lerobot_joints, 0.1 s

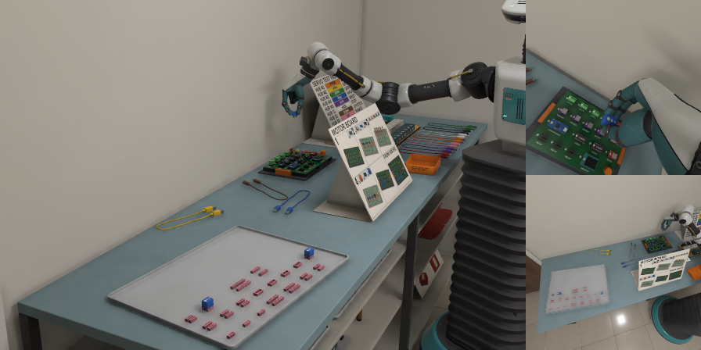R joints 43 64 80 42 -99 48, 453 -654 211, 6 22 -97, 47 -86 -17, 12, tips 15 34 125, 24 60 126, 6 61 125, -10 42 56, -22 42 51. Torso joints 280. Base. Camera 1879 1127 722, -55 -77 -31, -81 58 0
{"j1.pos": 43.0, "j2.pos": 64.2, "j3.pos": 80.3, "j4.pos": 41.6, "j5.pos": -99.0, "j6.pos": 48.3, "grip.pos": 12, "thumb_x.pos": 14.9, "thumb_y.pos": 33.9, "thumb_z.pos": 124.6, "index_x.pos": 23.6, "index_y.pos": 60.2, "index_z.pos": 125.6, "middle_x.pos": 6.2, "middle_y.pos": 60.8, "middle_z.pos": 125.2, "ring_x.pos": -10.1, "ring_y.pos": 42.0, "ring_z.pos": 56.1, "little_x.pos": -21.8, "little_y.pos": 41.7, "little_z.pos": 51.0, "t1.pos": 280.3, "forward.pos": 0.0, "left.pos": 0.0, "turn_left.pos": 0.0}

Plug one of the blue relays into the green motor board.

{"j1.pos": 27.2, "j2.pos": 66.9, "j3.pos": 91.1, "j4.pos": 40.3, "j5.pos": -95.0, "j6.pos": 59.8, "grip.pos": 0, "thumb_x.pos": 16.0, "thumb_y.pos": 44.0, "thumb_z.pos": 121.5, "index_x.pos": 22.8, "index_y.pos": 54.8, "index_z.pos": 123.9, "middle_x.pos": 6.0, "middle_y.pos": 56.7, "middle_z.pos": 123.5, "ring_x.pos": -10.2, "ring_y.pos": 42.2, "ring_z.pos": 55.9, "little_x.pos": -21.4, "little_y.pos": 41.3, "little_z.pos": 51.5, "t1.pos": 280.3, "forward.pos": 0.0, "left.pos": 0.0, "turn_left.pos": 0.0}
